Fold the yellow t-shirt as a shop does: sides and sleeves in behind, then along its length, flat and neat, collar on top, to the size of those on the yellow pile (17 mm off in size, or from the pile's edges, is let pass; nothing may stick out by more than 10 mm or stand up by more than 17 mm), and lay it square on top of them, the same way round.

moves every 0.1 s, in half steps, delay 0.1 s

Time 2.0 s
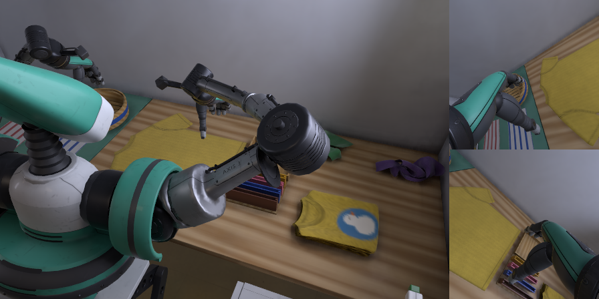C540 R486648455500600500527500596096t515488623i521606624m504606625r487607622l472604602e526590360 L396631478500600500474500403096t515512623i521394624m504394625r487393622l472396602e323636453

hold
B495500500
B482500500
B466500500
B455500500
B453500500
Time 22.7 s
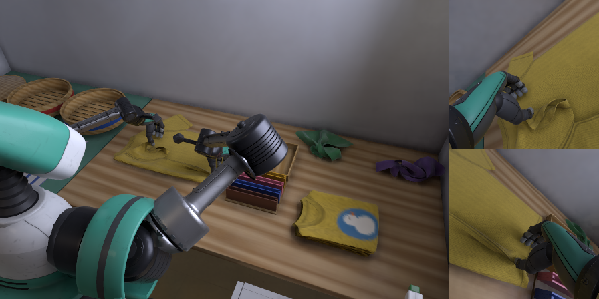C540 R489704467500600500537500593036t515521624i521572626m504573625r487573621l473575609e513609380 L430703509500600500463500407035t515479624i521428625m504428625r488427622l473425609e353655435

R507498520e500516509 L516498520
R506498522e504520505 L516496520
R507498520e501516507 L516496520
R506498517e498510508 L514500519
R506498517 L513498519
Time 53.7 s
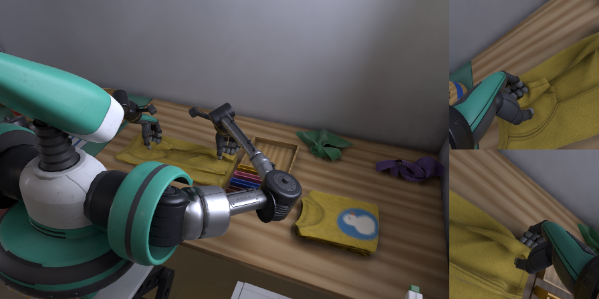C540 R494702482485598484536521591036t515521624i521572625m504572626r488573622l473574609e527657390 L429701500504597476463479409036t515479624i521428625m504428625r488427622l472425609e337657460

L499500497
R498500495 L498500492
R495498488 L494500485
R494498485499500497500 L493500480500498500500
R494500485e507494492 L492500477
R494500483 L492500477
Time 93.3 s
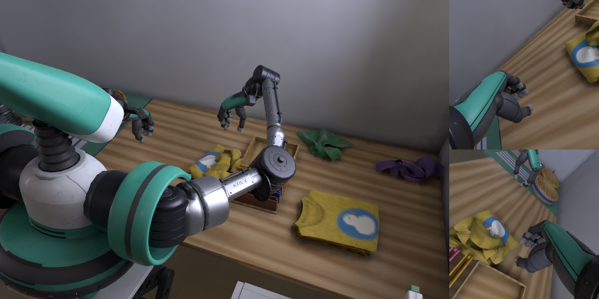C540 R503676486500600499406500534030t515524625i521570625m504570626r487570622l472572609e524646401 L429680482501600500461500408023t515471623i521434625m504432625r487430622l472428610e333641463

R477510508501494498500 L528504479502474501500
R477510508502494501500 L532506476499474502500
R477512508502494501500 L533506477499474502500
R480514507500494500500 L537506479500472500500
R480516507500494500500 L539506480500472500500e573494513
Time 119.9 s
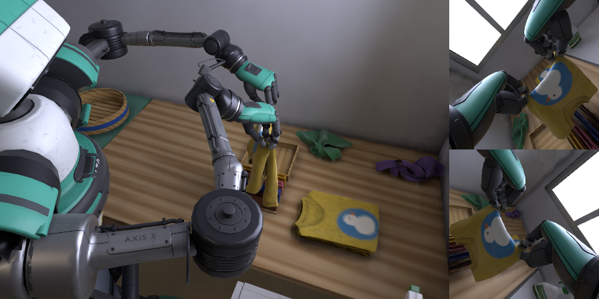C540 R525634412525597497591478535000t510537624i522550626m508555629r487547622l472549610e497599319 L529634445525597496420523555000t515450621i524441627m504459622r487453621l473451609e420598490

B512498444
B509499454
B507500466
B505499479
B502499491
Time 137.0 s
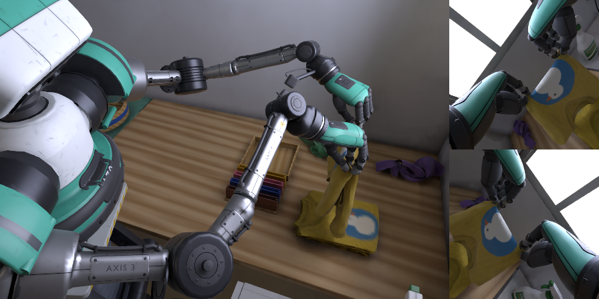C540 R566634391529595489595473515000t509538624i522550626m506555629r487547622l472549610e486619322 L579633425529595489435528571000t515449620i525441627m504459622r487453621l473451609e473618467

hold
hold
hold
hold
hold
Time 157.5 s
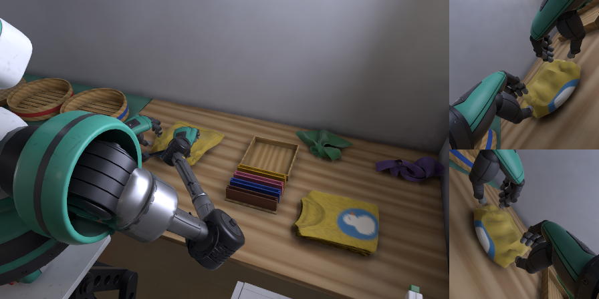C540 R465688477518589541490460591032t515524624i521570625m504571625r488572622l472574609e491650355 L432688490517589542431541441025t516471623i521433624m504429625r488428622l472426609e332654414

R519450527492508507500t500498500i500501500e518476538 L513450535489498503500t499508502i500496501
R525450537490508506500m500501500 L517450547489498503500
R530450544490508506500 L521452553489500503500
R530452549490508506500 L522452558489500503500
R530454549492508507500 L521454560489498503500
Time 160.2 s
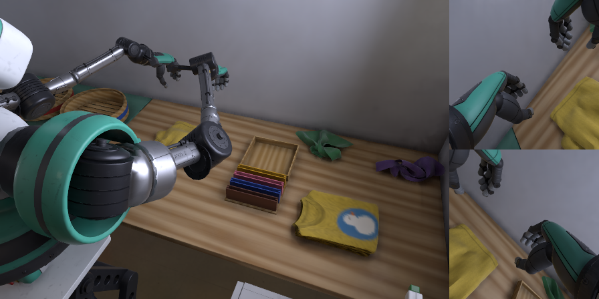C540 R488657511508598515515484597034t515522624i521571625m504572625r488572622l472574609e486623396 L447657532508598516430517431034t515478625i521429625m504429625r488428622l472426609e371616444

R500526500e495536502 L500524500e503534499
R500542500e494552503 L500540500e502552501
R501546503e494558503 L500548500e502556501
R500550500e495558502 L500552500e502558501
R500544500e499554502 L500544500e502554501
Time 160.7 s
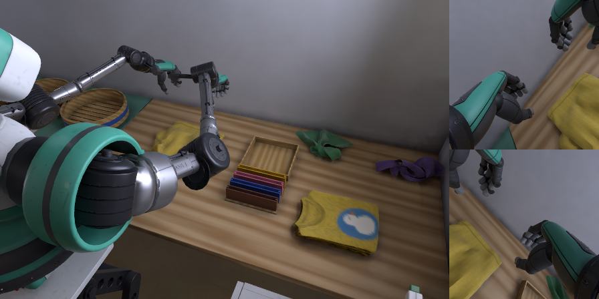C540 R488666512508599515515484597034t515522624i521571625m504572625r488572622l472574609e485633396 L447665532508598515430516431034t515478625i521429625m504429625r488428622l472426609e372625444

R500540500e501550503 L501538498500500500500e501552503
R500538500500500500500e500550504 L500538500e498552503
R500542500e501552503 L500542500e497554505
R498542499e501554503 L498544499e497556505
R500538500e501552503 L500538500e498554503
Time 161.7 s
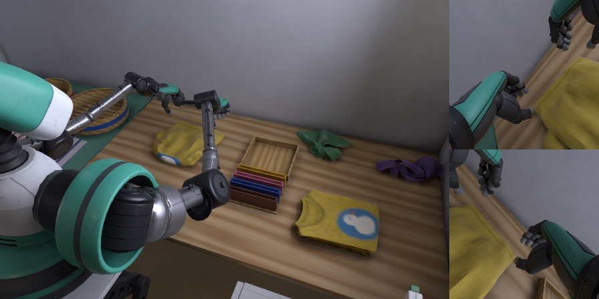C540 R488689511508599515515484597034t515522624i521571625m504572625r488572622l472574609e485661397 L447688532508599515430516431034t515478625i521429625m504429625r488428622l472426609e371654446

R500536500e500556504 L500538500e499556506
R501534498e500556504 L498534499e499558506
R500520500e502550508 L498520499e501554507
Re499530506 Le502532505
R500496500 L501496498
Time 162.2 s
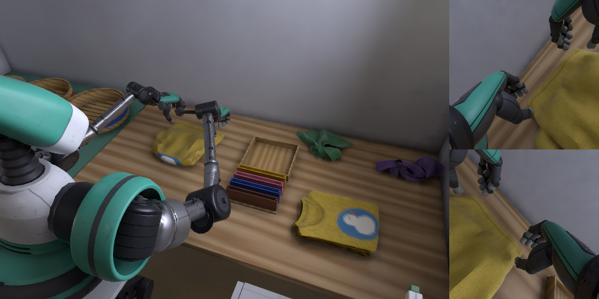C540 R488697512508599515515484597034t515522624i521571625m504572625r488572622l472574609e485675399 L447697532508599515430516431034t515478625i521429625m504429625r488428622l472426609e370669447

hold
L499502497
hold
hold
R502506505497500501500 L503506506
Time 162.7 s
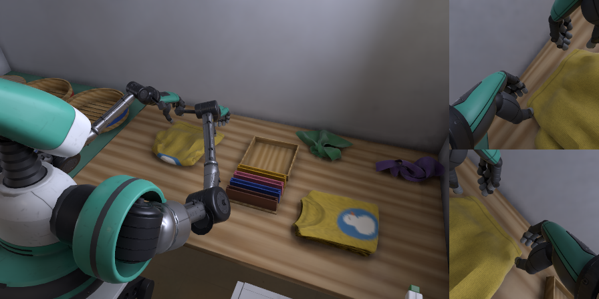C540 R488696511508599515515484597034t515522624i521571625m504572625r488572622l472574609e485676399 L447696532508599515430516431034t515478625i521429625m504429625r488428622l472426609e371670448

R503506511496500503500e502482513 L505508512497500501500
R505508516494500503500e503472520 L507510516494500503500
R508512518491500504500e501468523 L509512517494500503500
R506516517490500506500e495472525 L507518516494500503500
R505518512490500506500 L505518512494500503500
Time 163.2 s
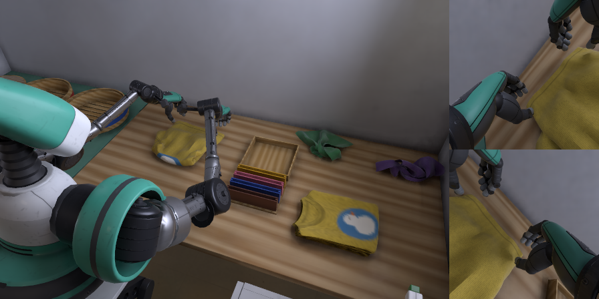C540 R489699515506599510516489598034t515522624i521571625m504572625r488572622l472574609e485671403 L449698535506599512429513430034t515478625i521429625m504429625r488428622l472426609e375665449

R502518505494500503500 L503516506494500503500
R500516500496500503500 L502514501
R500510500 L501510498
hold
hold
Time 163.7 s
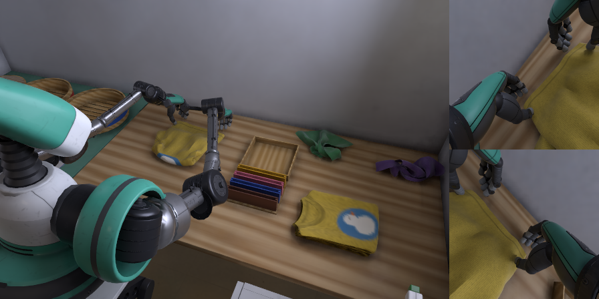C540 R489703516502600504516495599034t515522624i521571625m504572625r488572622l472574609e483668406 L450703536504600507429508430034t515478625i521429625m504429625r488428622l472426609e378660450

hold
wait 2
R501502498 L500502500
R500506500 L500504500
R500508500 L500506500
R498506499 L500506500
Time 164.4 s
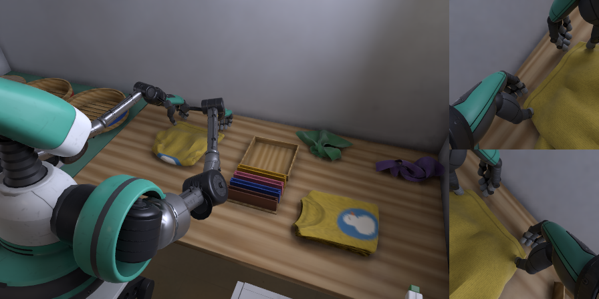C540 R490703516502600505516495599034t515522624i521571625m504572625r488572622l472574609e483668406 L449703536504600507429508430034t515478625i521429625m504429625r488428622l472426609e379660450

R500506500 L500506500
R500506500 L500506500
R500508500 L500506500
R500508500 L500506500
R500508500 L500506500
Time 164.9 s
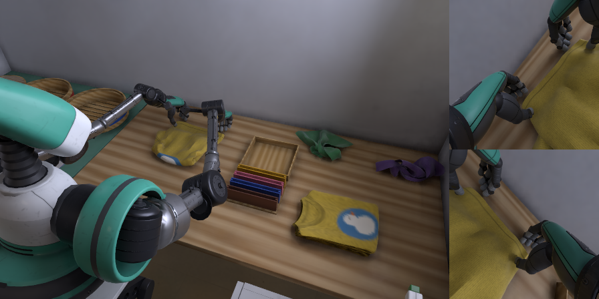C540 R490705516502600505516495599034t515522624i521571625m504572625r488572622l472574609e483669406 L449705536504600507429508430034t515478625i521429625m504429625r488428622l472426609e379660450

L500506500
R501508498 L500506500
Rt500501501
hold
Lt500500499
hold
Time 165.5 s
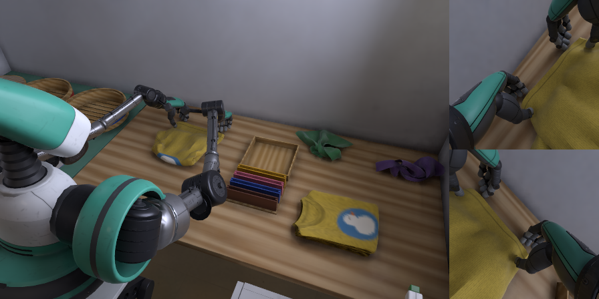C540 R489705516502600505516495599033t515523625i521571625m504572625r488572622l472574609e483668406 L449706536504600507429508430034t515478625i521429625m504429625r488428622l472426609e379660450

L501504503
hold
L502504501
L502506501t500499500i500501500r500503500l500503500
Rt500499500 Lt501495500i500503500m500501500r500506500l500506500
R502510501 Lt501490499i500505499m500502500
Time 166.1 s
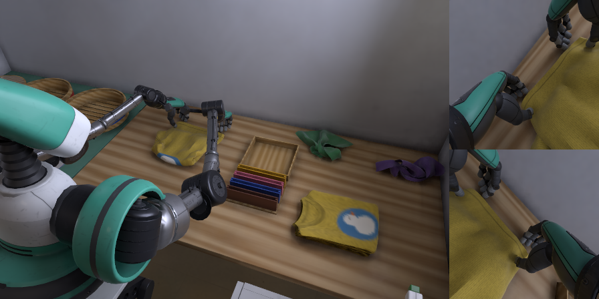C540 R489705516502600505516495599033t515523625i521571625m504572625r488572622l472574609e483668406 L449706536504600508429508430034t515478624i521430625m504429625r488429622l472428609e379660450

Lt501492499r500504500
Lt500496500m500502500r500503500l501502500
Rt501500500 Lt500501500r500503500l501503500
Li500500501
Lm500501500l500502500
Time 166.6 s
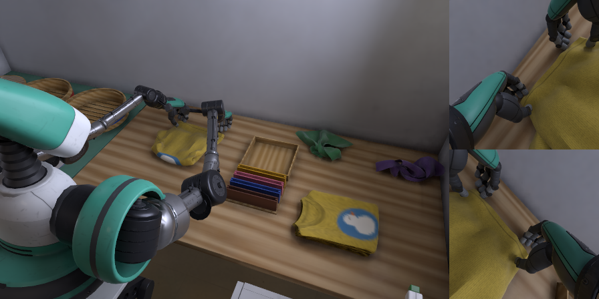C540 R489705516502600505516495599034t515522625i521571625m504572625r488572622l472574609e483668406 L449707536504600507429508430023t515471623i521434624m504431625r488436622l473434609e379660450

R501510498t500505500i500495500m500495500r500495500l500495500 L500506500t500495500i500503500m500503500r500501500
R500510496 L498506499t501483495i500510497m500506498
R501510494t500505500i500495500m500495500r500495500l500495500 L497506498t503472489i500516494m500509497r500502500l500501500
R501510494t500505500i500495500m500495500r500495500l500495500 L497506498t503474488i499515494m501509497r500503500l500503500
R501510494t500505500i500495500m500495500r500495500l500495500 L497504498t502483493i499511497l500503500
R499510493t500505500i500495500m500495500r500495500l500494500 L495504497m500504499r500502500l500503500
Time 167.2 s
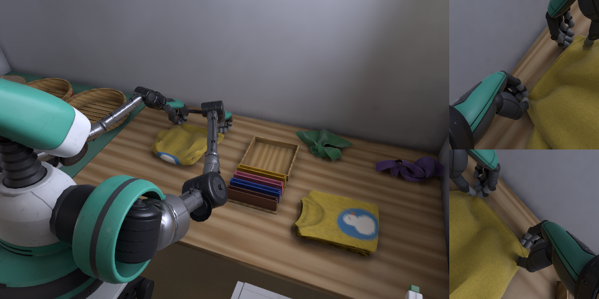C540 R489705515502600505516495599024t515526625i521565625m504565626r488565622l472567609e483669405 L449708536504600507429508430000t516454618i521442623m504440622r488439622l473436609e378662449

R499510493t500505500i500495500m500495500r500495500l500494500 L495506497t503485493i500514495m500504499r500503500l500503500
R501510494t500505500i500495500m500495500r500495500l500494500 L495508497t503484492i500516494m500506499r500504500l500504500
R501510494t500505500i500494500m500494500r500494500l500494500 L495508497
R499510493t500505500i500494500m500494500r500494500l501494500 L496510495t503483491i499517494r500503500l500502500
R499510493t500506500i500493500m500494500r500494500l501494500 Lm500506498l500502500
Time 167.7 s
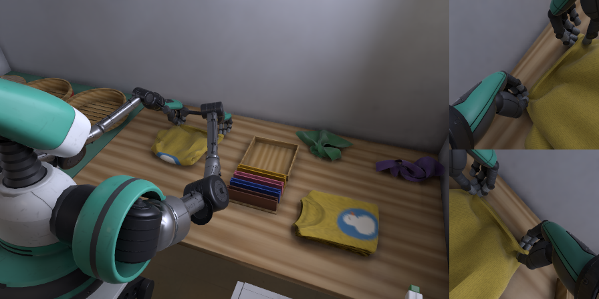C540 R489705514502600505516495599009t515533625i521558626m504557626r488557622l472558610e484671404 L448707535505600508429509430000t516453619i521441624m504444623r488443622l472442609e376665449

R501510494t500506500i500493499m500494499r500494500l500494500 L497510498t503482491i499518494r500502500
R501510494t500506500i500491498m500493499r500494500l500495500 Lm500506498l500502500
Ri500495499m500493499 Lt503481490i499518493r500502500
Rt501515495i499488496m500494497 Lt503480489i498519492m501506498r500502500l500502500
R501512498t503528488i497481492m501491495 Lt503479489
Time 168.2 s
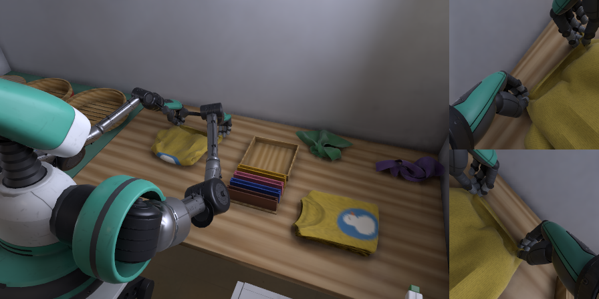C540 R489705512502600505516494599000t515538626i522554627m504552627r487548622l472550610e485672403 L448707534505600508429509430000t517453620i522442625m504446623r488446622l472444609e376666449

Rt505539480i496476489m501488493
Lr500501500
Lt504479489i501520492m500506497l500501500
hold
hold
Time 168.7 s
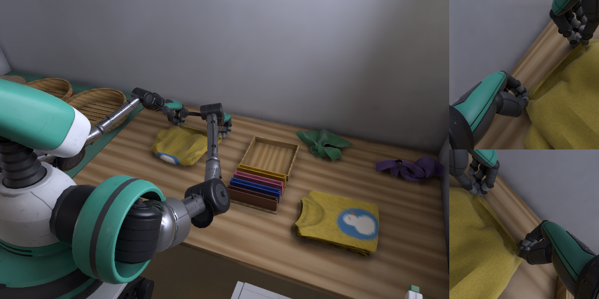C540 R489705512502600505516494599000t515540625i523552626m504551627r488547622l472549610e485672402 L448707534505600508429509430000t516452620i521442625m504446624r488448622l472446609e376666449

Lm500507497r500501500
R501510498 L500510500t502479488
R499502497501500498500 L500494500l500501500
R497490496505500496500 L499478497498500503500t502478488
R498476495505500496500 L498462495501500503500
R498462492504500497500 L498452492503500499500
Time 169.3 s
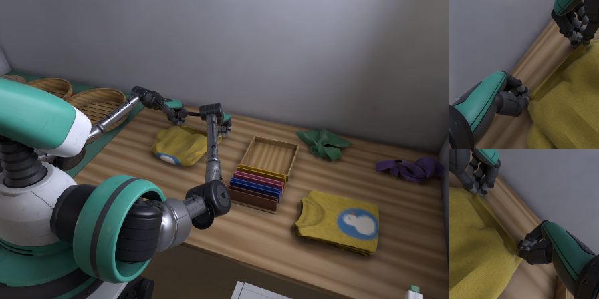C540 R488705512504600507516493598000t515540625i523552626m504551627r488547622l472549610e485674401 L447706534504600507429508430000t517452620i523443625m504447623r488449622l472447609e375665449

R497452489504500497500 L495452488505500498500i497520492m501506498r500501500
R493450487506498497500 L494450485506500497500
R492448486506498497500 L492448482506500497500t502478488l501501500
R491446483506498497500 L491446479506498497500i492518492m500507497r500501500e464506507
R489444478507498495500 L487446474506498497500t501478488e450496516
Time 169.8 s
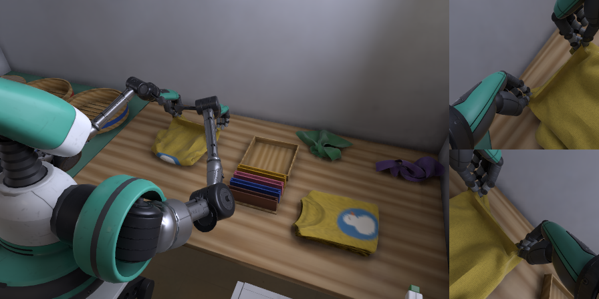C540 R487692509507599512515487598000t515540625i523552626m504551627r488547622l472549610e488674399 L446692531506599512430513430000t518451620i528445625m504447624r488450622l472448609e371668449

R487444474507496495500 L485446469506498497500i495520491l500501500e452498512
R488444473506496497500 L485446466507498495500m501508496
R487446470508498498500 L485448466507498495500i502522490r500501500
R485448466508498498500 L482448462506498497500
R482450462506496497500 L480448459506498497500
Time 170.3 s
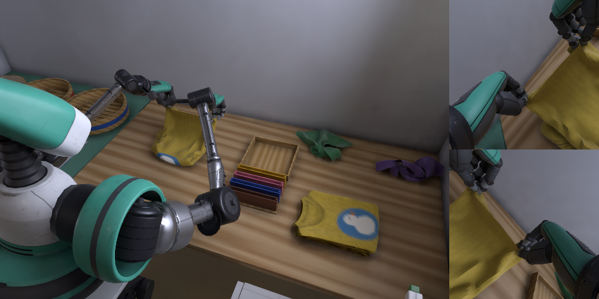C540 R484676502510597521512478597000t515540625i523552626m504551627r488547622l472549610e492675395 L442676523509597521432522430000t515450620i521443626m503446625r488451622l473449609e359670450

R480452459506496497500 L478452453506496497500t503478488
R479454456507498495500 L476454452506496497500i496522491l500501500
R480458454506498497500 L476460450506498497500
R479464456505496498500 L475464451506498497500
R479470456505496498500 L476468452504498497500t504478487i499523490
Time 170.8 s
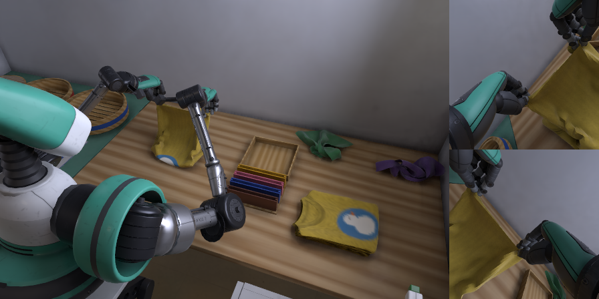C540 R479665492513595527508472596000t515540625i523552626m504551627r488547622l472549610e494676392 L437665512512595527435528429000t515450621i521443627m503448624r488452622l472450609e353673449

R479472456504496497500 L476470452504496497500
R481476457504496497500 L478474453504496497500
R481478460504498497500 L477480455503498499500
R482482462503498499500 L478482458503498499500
R481484464503498499500 L481484460503498499500
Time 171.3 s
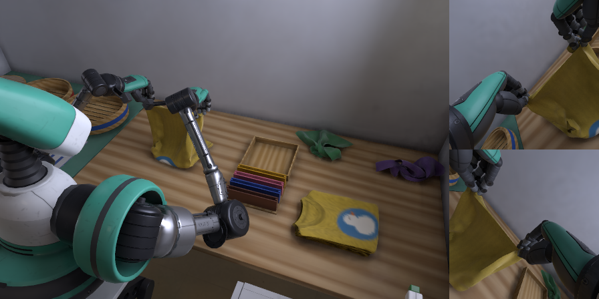C540 R474657481514594532505467594000t515540625i523552626m504551627r488547622l472549610e496678388 L431657499514594532438533429000t515450621i520443627m503448624r488452622l472450609e348676447

R484486468503496499500 L484488463503498499500
R486490472 L485490469502498501500
R492494482 L489494482
hold
L500500500
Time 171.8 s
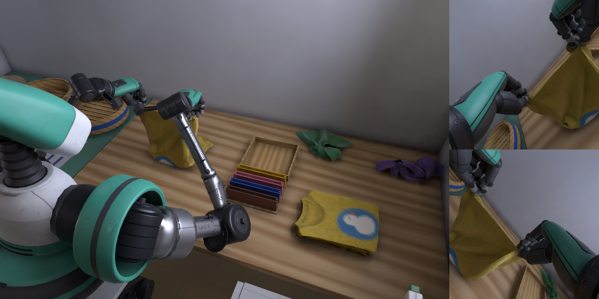C540 R470654473514593535503465594000t515540625i523552626m504551627r488547622l472549610e497679386 L427654491513593535439535429000t515450621i520443627m503448624r488452622l472450609e346677446

hold
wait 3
R500498500
hold
hold
hold
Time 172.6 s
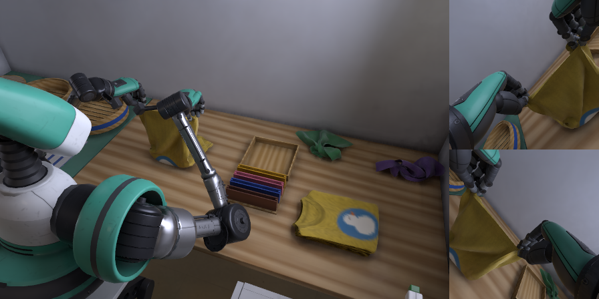C540 R470654473514593534503465594000t515540625i523552626m504551627r488547622l472549610e497679386 L427654491513593534439535429000t515450621i520443627m503448624r488452622l472450609e346677446

hold
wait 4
R501500498e507496495 L500502500
Re505492491 Le490494497
R500500500e501490487 Le488490493
Re498488483 Le489486487
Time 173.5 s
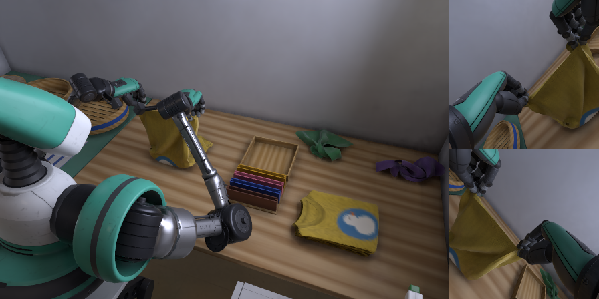C540 R470654473514593534503465594000t515540625i523552626m504551627r488547622l472549610e498678386 L427655491513593534439535429000t515450621i520443627m503448624r488452622l472450609e345676446

Re497486477 Le486486483
Re497482473 Le486482481
Re498478471 Le482478479
Re497476469 Le481476476
Re495474468 Le482474474
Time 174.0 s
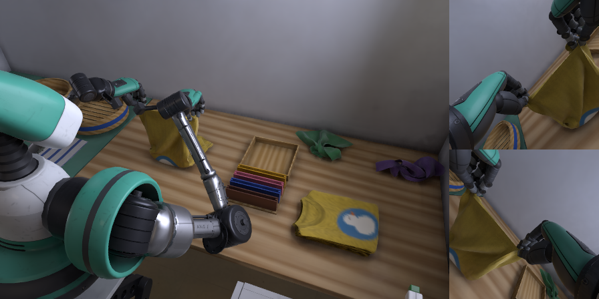C540 R470654473514593534503465594000t515540625i523552626m504551627r488547622l472549610e497674380 L427654491513593534439535429000t515450621i520443627m503448624r488452622l472450609e342672442

Re495472468 Le482472474
Re495470468 Le482470474
Re495468468 Le482468474
Re494468469 Le484466475
Re493468471 L500500500e485468478
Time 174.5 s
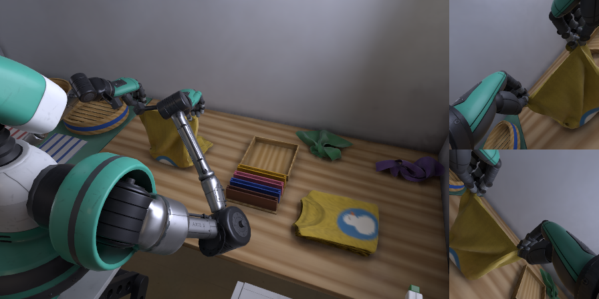C540 R470654473514593534503465594000t515540625i523552626m504551627r488547622l472549610e496666372 L427654491513593534439535429000t515450621i520443627m503448624r488452622l472450609e337664435

Re495468472 Le487468479
Re496466475 Le487468479
Re495468476 L500500500e488470480
Re495472481 L500498500e491472483
R498498499e495478484 Le493478487
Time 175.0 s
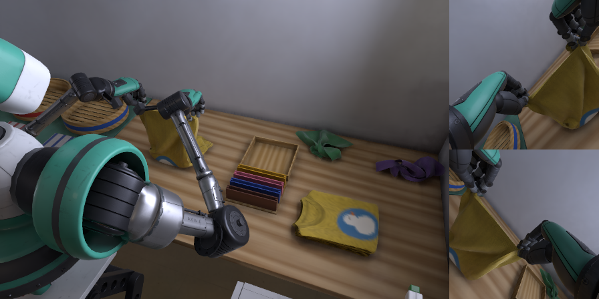C540 R470654473514593534503465594000t515540625i523552626m504551627r488547622l472549610e494657365 L427654491513593534439535429000t515450621i520443627m503448624r488452622l472450609e334655430

Re497482489 Le494482490
L500498500
Re498490495 Le497490496
hold
L500496500501498498500
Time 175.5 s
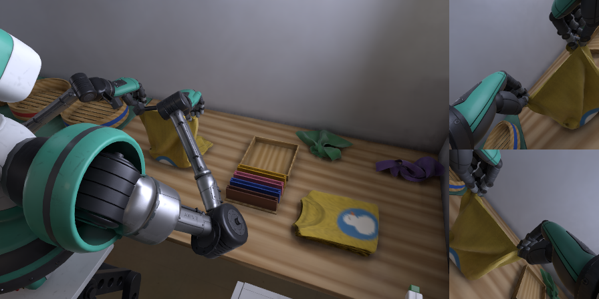C540 R470655473514593534503465594000t515540625i523552626m504551627r488547622l472549610e493653362 L427655491513593534439535429000t515450621i520443627m503448624r488452622l472450609e333651427

hold
hold
hold
hold
hold
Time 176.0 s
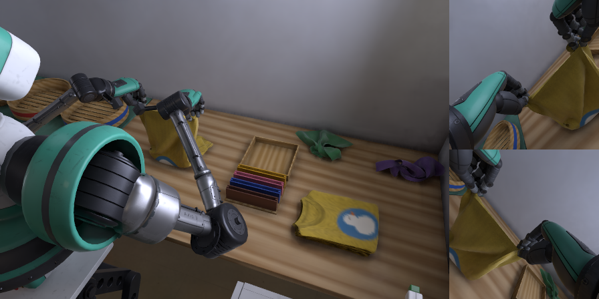C540 R470654473514593534503465594000t515540625i523552626m504551627r488547622l472549610e493652362 L427655491513593535440535429000t515450621i520443627m503448624r488452622l472450609e333650427

hold
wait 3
R496498486501500498500 L494498485501502498500
R491500472503502499500 L489500471
R487502463503500499500 L483500461
R486504460 L483502456501500498500
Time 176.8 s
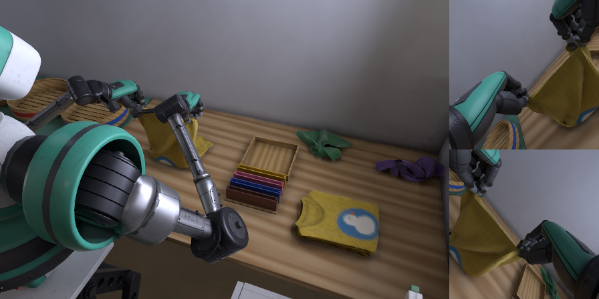C540 R468655468515592535503464593000t515540625i523552626m504551627r488547622l472549610e494653358 L425655486514593535439536429000t515450621i520443627m503448624r488452622l472450609e329652424

R485506457503498499500 L483506453501498498500
R484508454503498499500 L484510452503498499500
R484510452503498499500 L483512449503498499500
R482514451503498499500 L481514448503498499500
R481518448504498497500 L480516445503498499500
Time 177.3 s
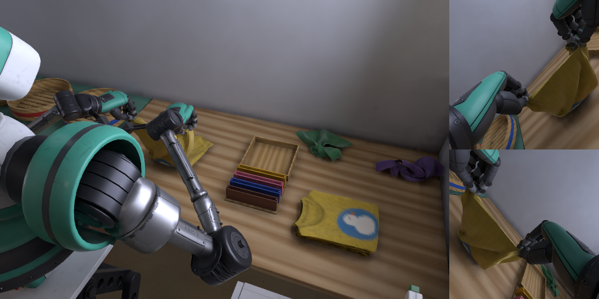C540 R464657457515591538501462592000t515540625i523552626m504551627r488547622l472549610e495654349 L421657474515592537441539429000t515450621i520443627m503448624r488452622l472450609e324654418

R484522447 L480520445503498499500
R481528448504500497500 L480528445504498497500
R481534448505500498500 L482536446505498498500e458500456
R481540448505498498500 L481540448505498498500e459498454
R484544450506498497500 L481542448506500497500
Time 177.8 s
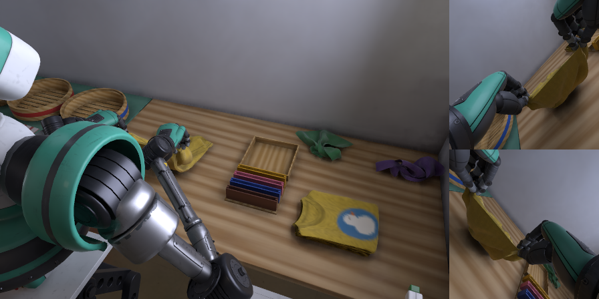C540 R459664444516589542499458591000t515540625i523552626m504551626r488547622l472549610e494655332 L416664460516590542442543430000t515450621i520443627m503448624r488452622l472450609e315656407

R484548450506498497500 L483546449506498497500
R485546453506498497500 L484546450505498498500
R487546454505498498500 L486548451505498498500
R488548456505498498500e487482445 L485548453505496498500
R489550462505498498500 L485548457505496498500
